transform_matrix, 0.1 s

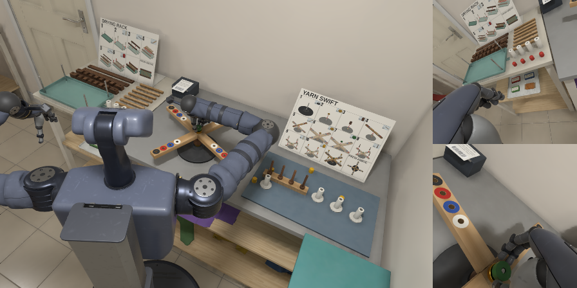R 567 -182 137, -1 0 -100, 91 -43 -1, 29, tips 14 25 124, 24 70 125, 6 68 125, -9 40 58, -22 40 53. L 380 373 242, 0 0 -100, -100 0 0, 96, tips 15 12 123, 21 -106 124, 4 -106 125, -13 -107 122, -28 -104 102. Base. Camera -444 -218 1009, 72 -4 -69, 1 -100 7
right matrix: 0.425 0.905 -0.007 0.567 0.905 -0.425 0.000 -0.182 -0.003 -0.006 -1.000 0.137; gripper: 0.029; thumb: 0.014 0.025 0.124; index: 0.024 0.070 0.125; middle: 0.006 0.068 0.125; ring: -0.009 0.040 0.058; little: -0.022 0.040 0.053
left matrix: 0.000 -1.000 0.000 0.380 -1.000 0.000 -0.001 0.373 0.001 0.000 -1.000 0.242; gripper: 0.096; thumb: 0.015 0.012 0.123; index: 0.021 -0.106 0.124; middle: 0.004 -0.106 0.125; ring: -0.013 -0.107 0.122; little: -0.028 -0.104 0.102
base: 0.000 0.000 0.000

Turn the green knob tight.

right matrix: -0.014 1.000 -0.002 0.566 1.000 0.014 -0.003 -0.183 -0.003 -0.002 -1.000 0.136; gripper: 0.038; thumb: 0.015 0.020 0.124; index: 0.023 0.072 0.125; middle: 0.006 0.072 0.125; ring: -0.010 0.041 0.061; little: -0.021 0.040 0.057
left matrix: 0.000 -1.000 0.000 0.380 -1.000 0.000 0.000 0.372 0.000 0.000 -1.000 0.242
